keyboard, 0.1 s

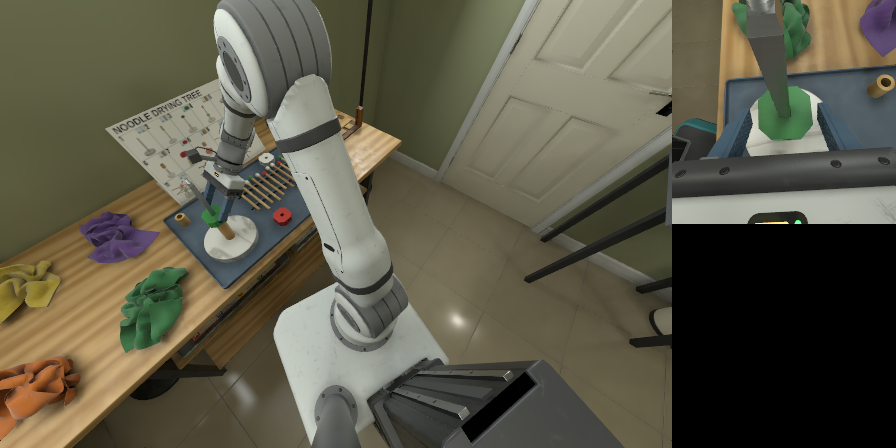R -343 508 384, -44 74 -51, -76 0 65, 69. Base. Camera 673, 0 84 55, 100 0 0

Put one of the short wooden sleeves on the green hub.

> d10 r2 w9
